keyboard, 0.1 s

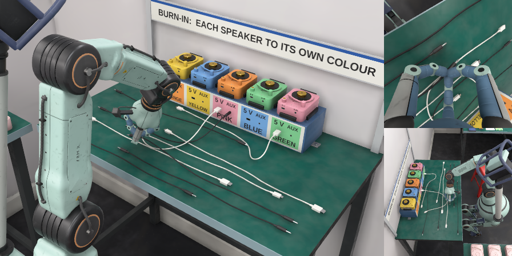R -162 789 1169, -35 90 27, 18 -22 96, 1, tips 0 -9 132, 6 3 130, -8 6 132. Base. Camera 828, 0 54 84, 100 -1 0

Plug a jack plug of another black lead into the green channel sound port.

> d4 r3 w1 x1
